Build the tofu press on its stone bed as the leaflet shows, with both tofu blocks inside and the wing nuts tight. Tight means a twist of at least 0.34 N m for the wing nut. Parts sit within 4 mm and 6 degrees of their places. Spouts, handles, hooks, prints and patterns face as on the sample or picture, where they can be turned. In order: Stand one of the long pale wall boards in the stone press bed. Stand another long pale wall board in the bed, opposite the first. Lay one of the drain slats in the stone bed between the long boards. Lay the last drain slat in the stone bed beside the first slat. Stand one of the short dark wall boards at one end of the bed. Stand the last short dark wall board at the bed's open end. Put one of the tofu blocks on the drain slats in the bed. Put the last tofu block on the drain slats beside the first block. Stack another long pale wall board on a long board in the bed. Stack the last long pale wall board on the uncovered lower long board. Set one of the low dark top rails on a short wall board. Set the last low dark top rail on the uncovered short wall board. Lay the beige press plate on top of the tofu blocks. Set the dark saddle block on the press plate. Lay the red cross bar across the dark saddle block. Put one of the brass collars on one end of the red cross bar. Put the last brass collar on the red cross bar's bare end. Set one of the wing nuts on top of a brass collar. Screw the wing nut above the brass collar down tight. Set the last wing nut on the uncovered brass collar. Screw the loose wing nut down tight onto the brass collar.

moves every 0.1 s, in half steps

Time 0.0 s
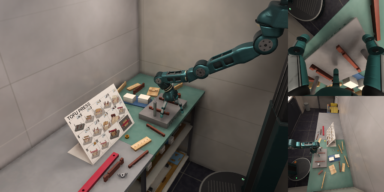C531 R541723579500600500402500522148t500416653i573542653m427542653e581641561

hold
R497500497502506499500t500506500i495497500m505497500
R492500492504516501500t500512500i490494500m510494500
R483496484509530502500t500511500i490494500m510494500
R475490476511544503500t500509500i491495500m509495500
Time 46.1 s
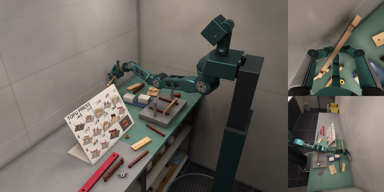C531 R440710663457584533582552477017t500484654i515509653m485508655e526675593

R500470500t500512494i494496497e501468497
R500468500e501468497
R500466500e501468497
R500468500t500502499i499499499e501468497
R500468500t500503499i498499499e501468497
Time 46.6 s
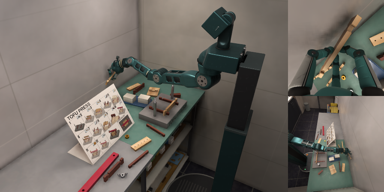C531 R440702663457584533582552477017t500484653i515509653m485509655e526666593

R500468500t500505499i497498499e501468497
R500466500t500508498i495497499e501468497
R500468500t500510496e501468497
R500468500t500512495i494496498e501468497
R500470500e501468497
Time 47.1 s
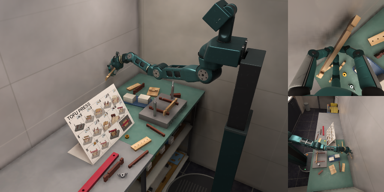C531 R440693663457584533582552477016t500484654i515508654m485508655e526658593

R500472500e501470497
R500478500e501472497
R500488500e502480496
Re501490497
hold
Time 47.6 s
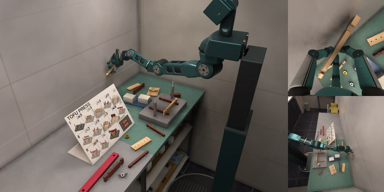C531 R441689663457584533582552477016t500485654i515508654m485509655e526652593

hold
R500498500
R502498499
R511504491499500498500
R523510484496498493500
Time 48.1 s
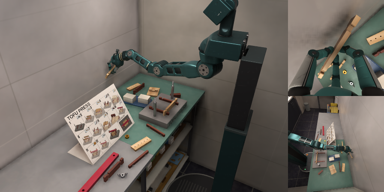C531 R442690662457584533583551477016t500485654i515508654m485509655e527654592

R543518471492498486500
R564524463491502482500
R579530453490506480500
R586526449491508482500
R588524448494510483500
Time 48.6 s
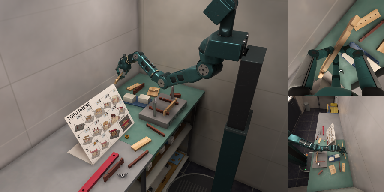C531 R461696651472592527589536470016t500485654i515508654m485509655e534672586

R587524446494512483500
R585524443494512483500
R583524441495510484500
R582524439495508484500
R582522439495508484500
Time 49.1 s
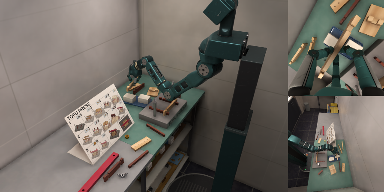C531 R484702635487596525589523461016t500485654i515508654m485509655e543688576

R582524439495506484500
R581526440495506484500
R582526442492506484500
R583526444491506482500
R584528446491508482500
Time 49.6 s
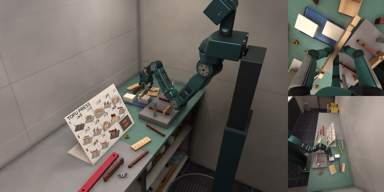C531 R506709620502598521589508455016t500485654i515508654m485509655e553699566

R582528447490510480500
R577528450488512481500
R571530456489512483500
R549532469493510488500
R524532485
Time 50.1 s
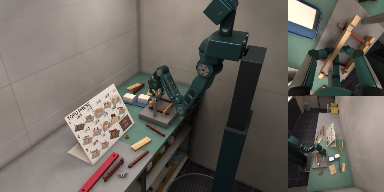C531 R524717609516598512584493446016t500485654i515508654m485509655e562705558

R505522497
hold
hold
hold
R502500499501500502500
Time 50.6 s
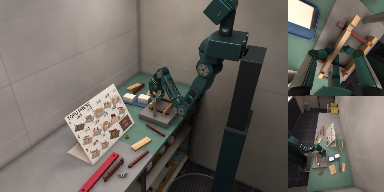C531 R524719608516598512584493446016t500485654i515508654m485509655e563706556

R502502499501500506500
R503502501503500508500
R503502501504500510500
R500502500505498508500
R502504499504498507500
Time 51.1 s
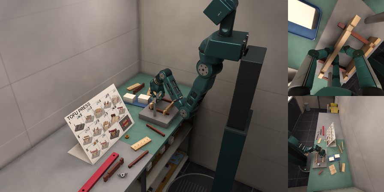C531 R524720608509598515585501447016t500485654i515508654m485509655e566707554

R503502501503500508500
R503504501503500508500
R502510499503500505500
R500514500502500503500
R500516500
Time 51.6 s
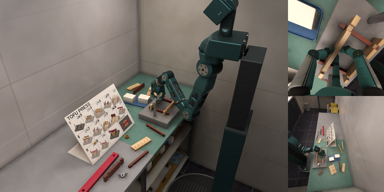C531 R524722609504598517585506447016t500485654i515508654m485509655e570708551

R500516500
R500518500
R500516500
hold
R500502500
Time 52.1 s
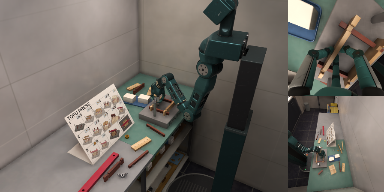C531 R524726609504598517585506447016t500485654i515508654m485509655e572709549

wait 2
Rt500486498i510506499m489507500
Rt500489496i509505498m491505499
Rt500489496i509505498m491505498
Rt500485499i507504500m495503499
Rt500491502i502501501m499501499
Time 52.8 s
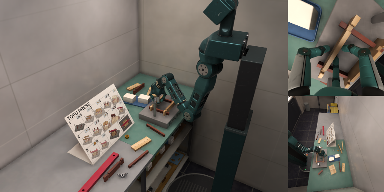C531 R524726609504598517585506447041t500470650i524514652m476514653e572709549

Rt500496503
Rt500502502
hold
hold
hold
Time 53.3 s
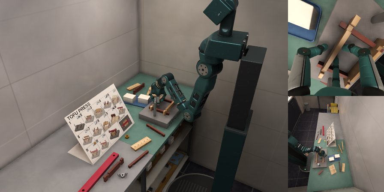C531 R524726609504598517585506447043t500467653i524514653m476514653e572709549

R500490500
R500480500
R500468500
R502462499
R500466500
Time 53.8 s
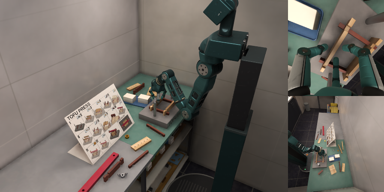C531 R524719609504598517585506447043t500467653i524514653m476514653e569708552

R500478500
R500490500
R500496500
hold
hold
R494488509501500502500i504503500m496502500
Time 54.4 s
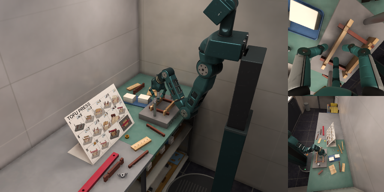C531 R524717609504598517585506447043t500467653i524514653m476514653e568707554

R487474520503500505500t500495500i509505500m491505500
R471466541507502512500t500489500i513508500m487508500
R460464560509502515500t500485500i515509500m485509500
R453464576509502518500t500483500i516509500m484509500
R451466584510504520500t500483500i516509500m484509500
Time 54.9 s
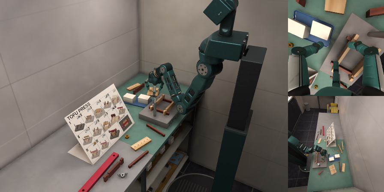C531 R516708621494597523583518447080t500451653i542524653m459524653e562703563

R453470588510506520500t500483500i516509500m484509500
R453472588509504518500t500483499i516509499m484509499
R454472590508504516500t500483499i516509499m484509499
R455474591508504516500t500484500i516509499m484509499
R455476591508504516500t500488501i512507500m488507500
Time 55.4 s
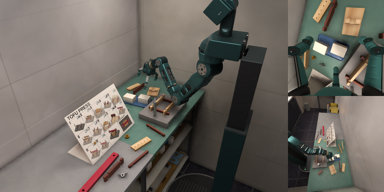C531 R503701645480593530576534445138t500423652i567539652m433539653e556695576

R453478591506504517500t500493500
R453478591505502516500
R452478589507502515500
R449476588508502516500
R446476588509502518500
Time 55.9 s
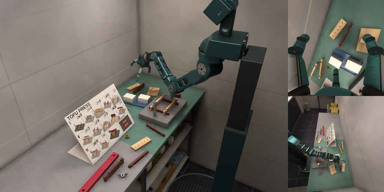C531 R490694669468588535569547445148t500416652i574542653m426542653e551682589

R447476585510504520500
R448474584511506521500
R454474581513510520500
R460474572513512520500
R472480553509510515500
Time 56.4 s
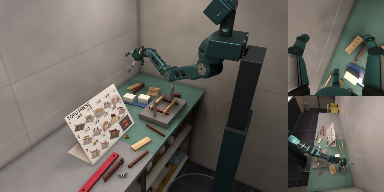C531 R477687691456578545556562446148t500416652i574542653m427542653e545666600

R484488536506508510500
R493496516
R498498504504502502500
hold
hold
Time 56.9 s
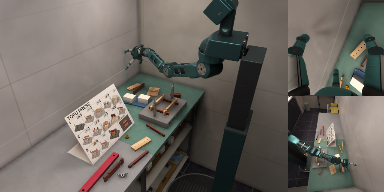C531 R475685696454574549551567446148t500416652i574542653m427542653e544661602

R500502500
R500508500
R502520499e500516500
R502534499e500532500
R500544500e500540500
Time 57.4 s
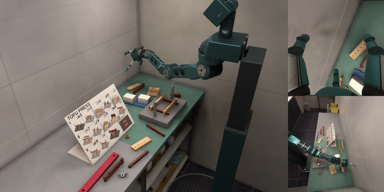C531 R475690696454574549551567446148t500416652i574542653m427542653e544665601

R498548501e500540500
R500546500e500540500
R500538500e500538500
R500536500e500538500
R500536500e500540500
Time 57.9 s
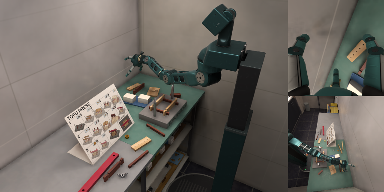C531 R475701696454574549551567446148t500416652i574542653m427542653e544675601

R500540500e500542500
R500544500e500542500
R500540500e500540500
R500536500e500540500
R500540500e500542500
